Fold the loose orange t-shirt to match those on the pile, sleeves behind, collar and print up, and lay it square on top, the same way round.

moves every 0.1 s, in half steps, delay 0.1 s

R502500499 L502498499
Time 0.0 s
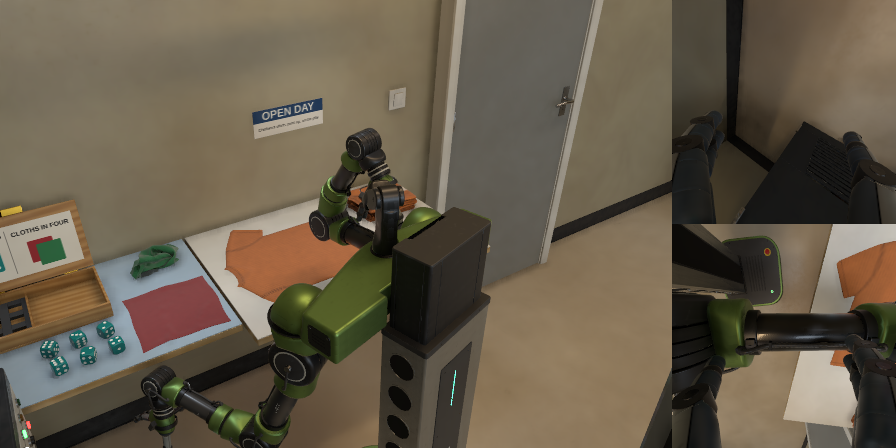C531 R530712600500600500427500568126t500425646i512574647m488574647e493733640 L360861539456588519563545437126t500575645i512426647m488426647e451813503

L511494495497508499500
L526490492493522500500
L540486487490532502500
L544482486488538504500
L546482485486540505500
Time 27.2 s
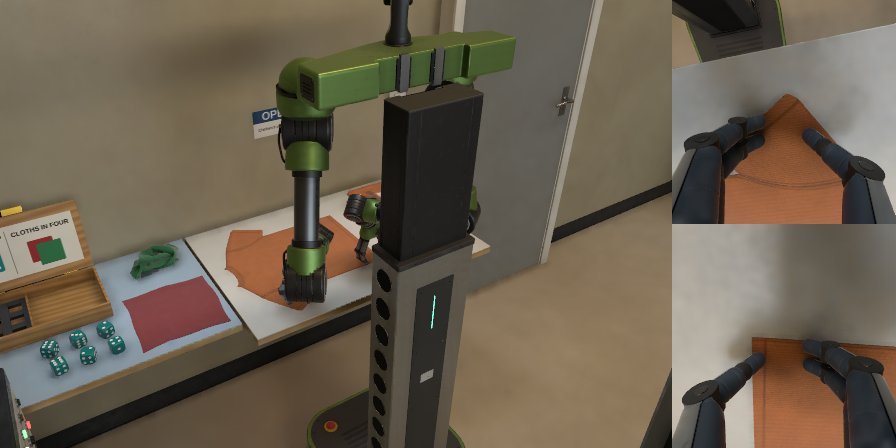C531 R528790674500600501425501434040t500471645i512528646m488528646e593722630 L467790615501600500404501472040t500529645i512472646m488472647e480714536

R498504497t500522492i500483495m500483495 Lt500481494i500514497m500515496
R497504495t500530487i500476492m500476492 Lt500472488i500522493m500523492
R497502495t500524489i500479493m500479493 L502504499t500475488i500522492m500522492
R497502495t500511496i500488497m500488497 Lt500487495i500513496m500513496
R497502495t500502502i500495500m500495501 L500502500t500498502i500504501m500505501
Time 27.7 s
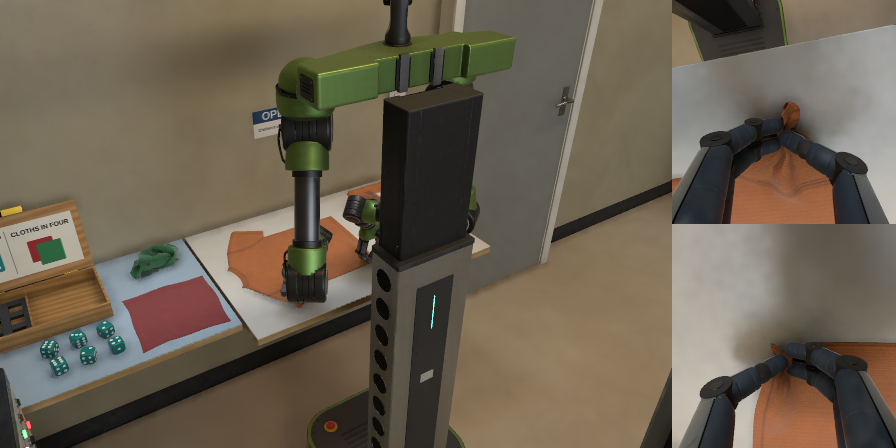C531 R527791674500600501425501434000t500495637i512509642m488509641e593723630 L467791615502600500404502471000t500504637i512491641m488490641e481714536

R497504495t500498504i500499502m500499502 L500502500t500503504i500500502m500501502
R497506495t500497503i500500501m500500501 L500504500t500504503i500499501m500500501
R498506497t500494504i500503502m500504502 L502506499t500507504i500496502m500497502
R498506497t500492504i500506503m500506503 Lt500509505i500494503m500494503
R497504495t500491504i500507503m500508503 Lt500509504i500493503m500493503
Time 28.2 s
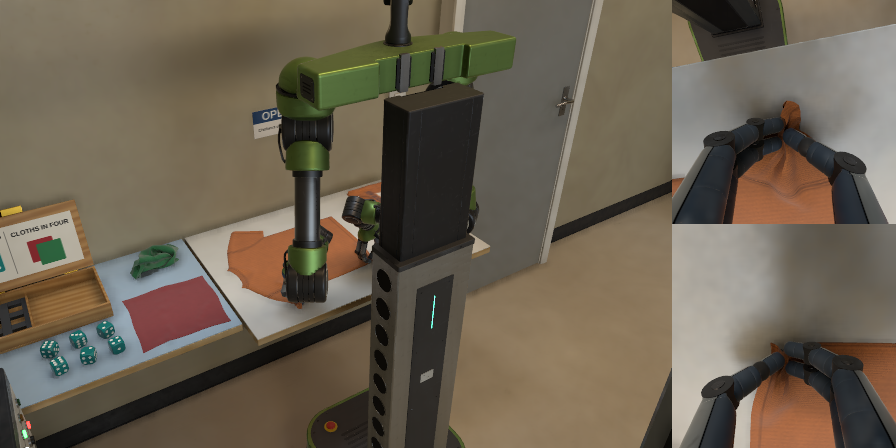C531 R526791673500600501425501434000t500492641i512509643m488508643e592723630 L467791615502600501404502471000t500508641i512491643m488491643e481714536

R497506495t500495503i500504502m500504502 Lt500505503i500495503m500496502
R497506495t500502500i500498500m500499500 Lt500497499i500502500m500503499
R497506495t500511495i500491497m500491497 L499506498t500488495i500509497m500510497
R497506495t500521489i500484493m500484493 Lt500479488i500517493m500518492
Rt500522486i500482491m500481491 Lt500479487i500518492m500518491
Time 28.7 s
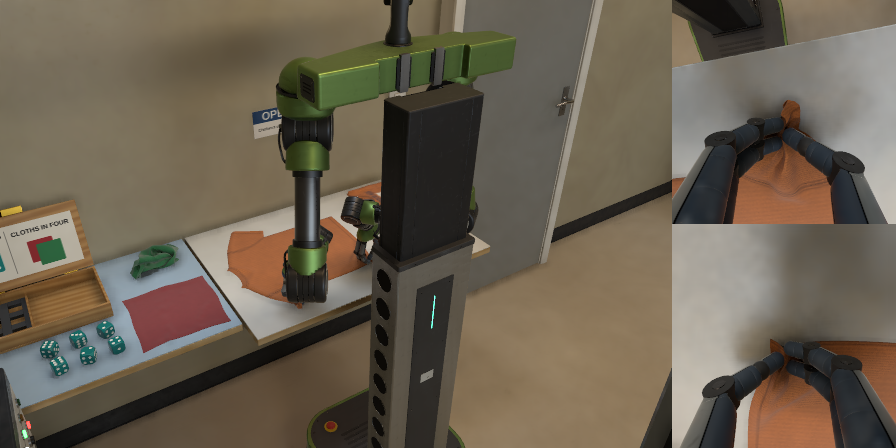C531 R525791672500600501425501434000t500493641i512507644m488508643e592723631 L467791615502600500404502471000t500505641i512492643m488493643e481714536

R498504497t500520488i500483492 Lm500516492
Rt500520488 Lt500483490
L500504500
Li500516493
hold
R499506498 Lt500482489m500515493
L500506500i500517492
hold
Lm500515492
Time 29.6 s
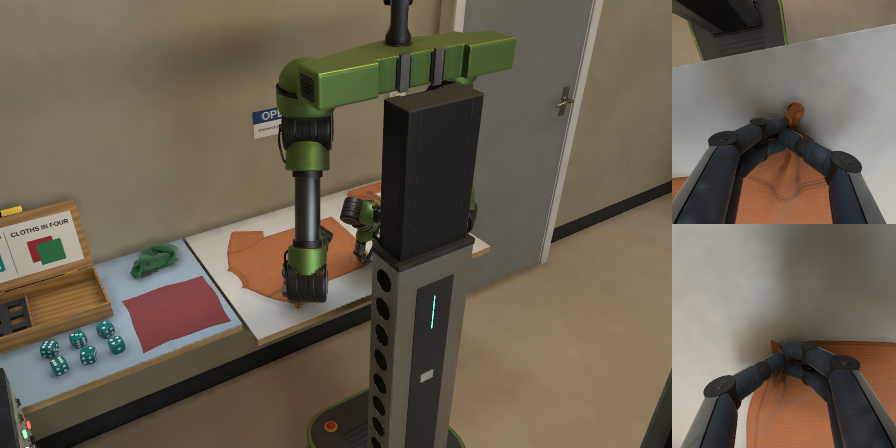C531 R525791671500600501425501434000t500494641i512506643m488506643e591723631 L468791615502600500404502471000t500503640i512494643m488497643e481714537

R500504500 Lt500481489
hold
R500506500 L499504498
hold
hold
Lt500481488i500518491m500516492
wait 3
R500496500497498499500 L498488501498502501500
R499486503 L498472504499502503500
R498480504 L496458508
R497478507 L494454512
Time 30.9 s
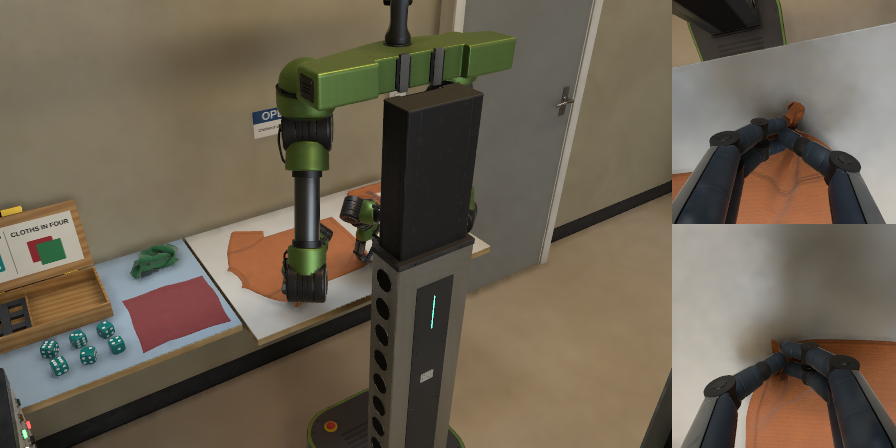C531 R525790672500600499425500434000t500494641i512506643m488506643e591723631 L467788615501600500404501472000t500503640i512494644m488497643e481714536

R497478507i500483492 L491454516
R496478508 L488456521
R494480512 L485458525
R492480513t500521488 L482460530
R491482516 L480462534t500482489
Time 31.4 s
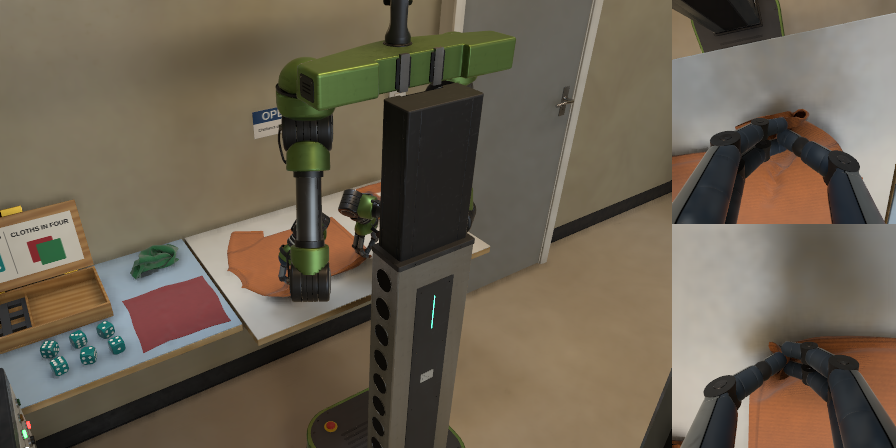C531 R524785674500600499425500434000t500494641i512506644m488506643e590723631 L465778620501600500404501472000t500501640i512495643m488499643e483715538

R491482516m500483492 L477464538
R490484517 L475466541498500501500
R488484518 L475468544i500518491
R488486521t500521487i500482491 L473472548t500482489
R487486524 L470474548m500515492
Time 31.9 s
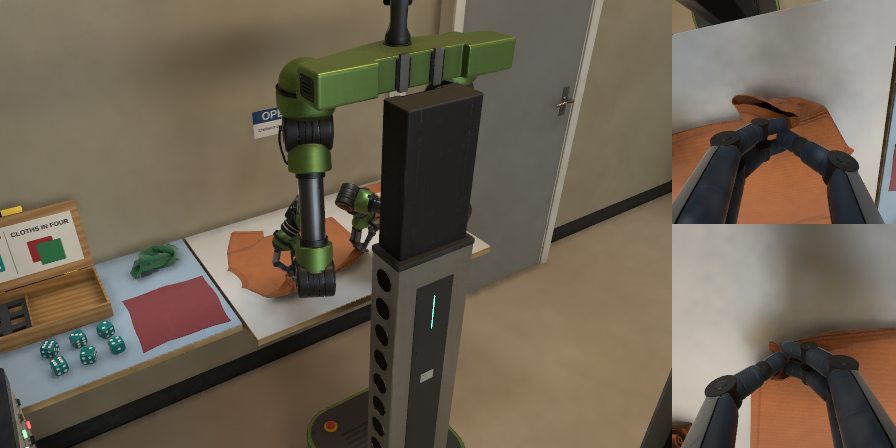C531 R522782677500600499425500434000t500494641i512506644m488506643e587723632 L460771628501600500404501472000t500501640i512495644m488499643e485719547

R487488524 L468478552
R486490522 L468482552
R486492522 L467486554t500481488
R488494521 L469490550i500519490
R491494516 L479492536501500502500
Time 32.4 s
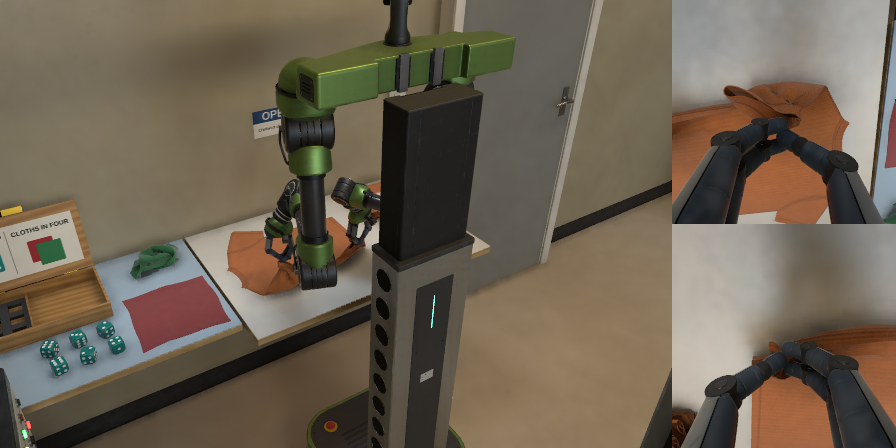C531 R518779682500600499425500434000t500494641i512506644m488506644e582724634 L453767639501600499404500472000t500501640i512495644m488499643e486722560

hold
hold
hold
hold
hold
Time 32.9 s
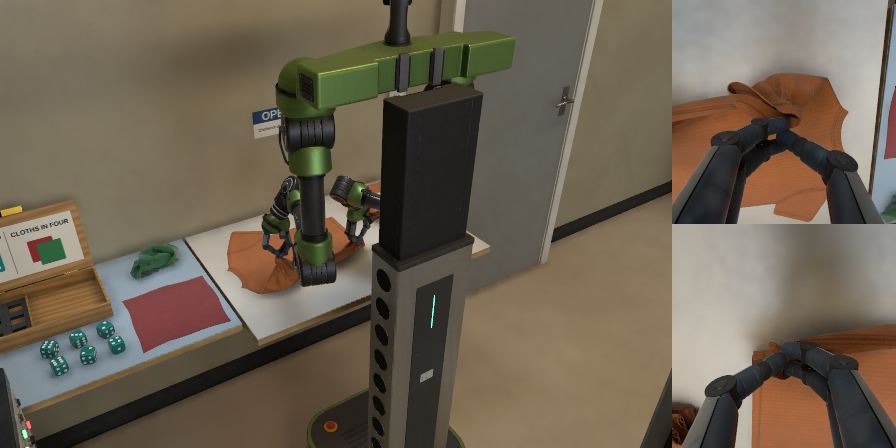C531 R517779684500600499425500434000t500494641i512506644m488506644e581724634 L450766644500600500404500472000t500501640i512495644m488499643e485723566

R500500500 L502500499
hold
hold
hold
R497498507 L490500517
R495498513501500502500 L477500538500498500500
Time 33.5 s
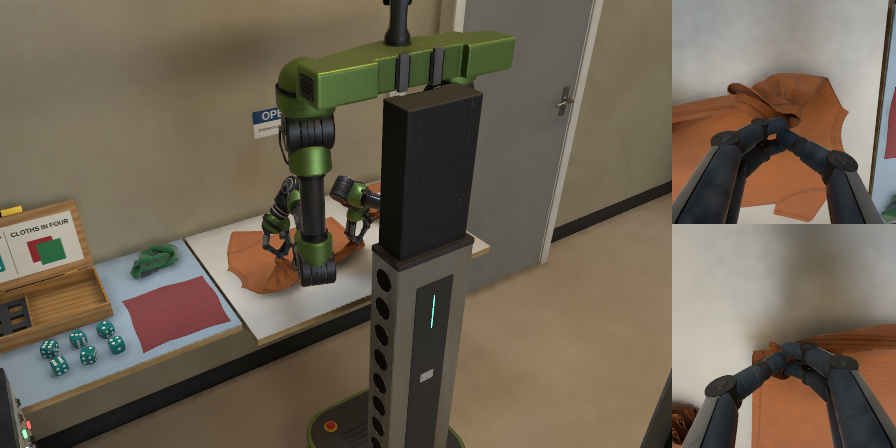C531 R517779684500600499425500434000t500494641i512506644m488506644e580724634 L450766644500600500404500472000t500501640i512495644m488499643e485723565

R489498520 L467504554
R489500522 L464508557
R488502521 L467512554
R489504520 L469516550
R490508517 L471522547
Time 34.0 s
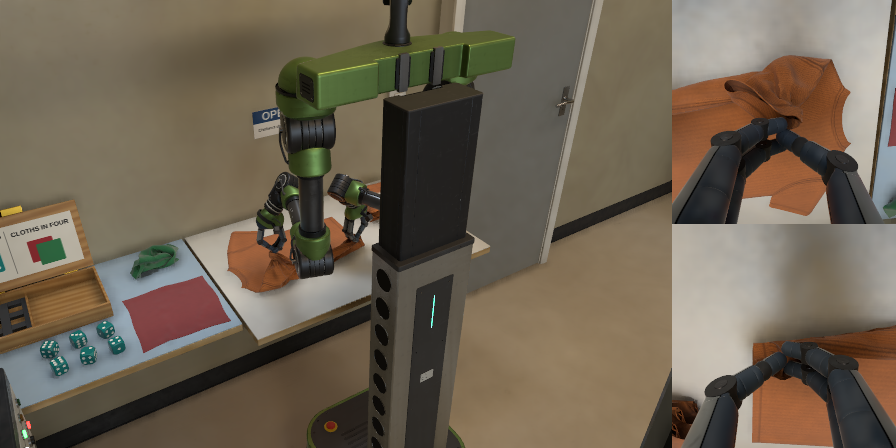C531 R515779689500600499425500434000t500494641i512506644m488506644e577724636 L444767654500600499404500471000t500501640i512495644m488499643e483724577

R491510516 L472526544
R492512513 L475530541
R494514512 L479534536
R494514512 L482540530
R494516509 L485540525
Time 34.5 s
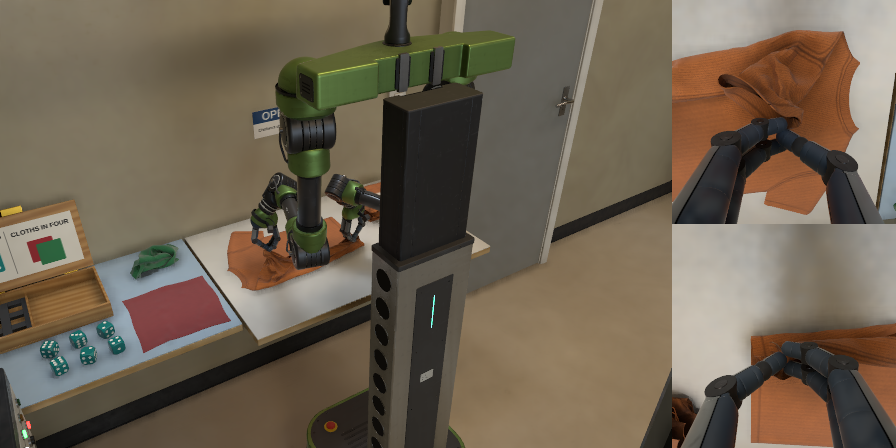C531 R513781692500600500425500434000t500494641i512506644m488506644e574724638 L438774664500600499404500471000t500501640i512495644m488499643e480724587

L490528514
hold
R502500499
hold
hold
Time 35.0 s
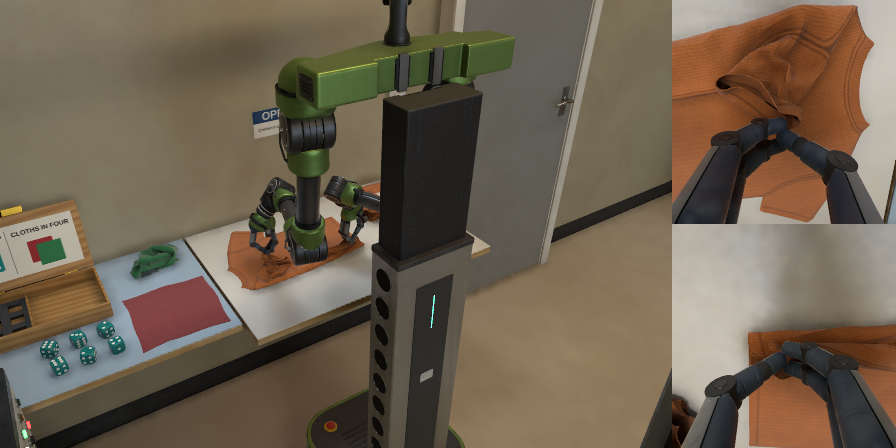C531 R512783694500600500425500434000t500494641i512506644m488506644e573724638 L435779668500600500404500471000t500501640i512495644m488499643e478723590

hold
R505500494 L498504504
R510500486 L495508511
R514500481502500499500 L494512512
R514500481 L494512512
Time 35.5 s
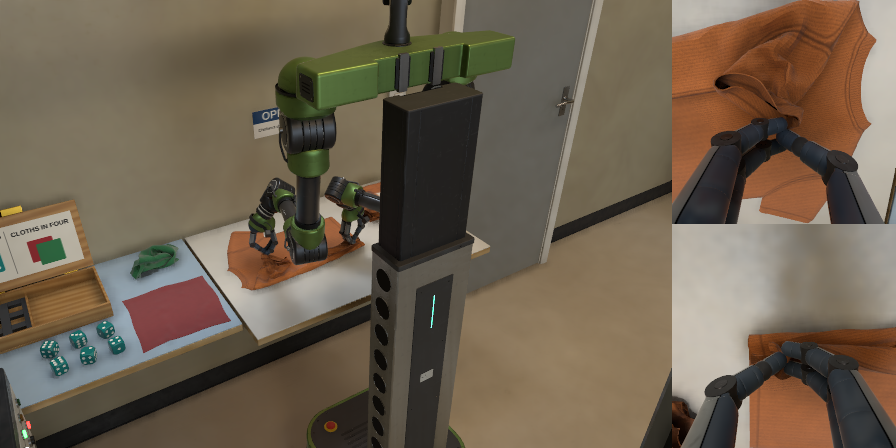C531 R513784692500600500425500434000t500494641i512506644m488506644e574724638 L435780669500600500404500471000t500501640i512495644m488499643e478723591

R513502484 L494514509
R513504484 L496514508
R513508486 L497516507
R511510488 L497518507
R509516489 L498518504
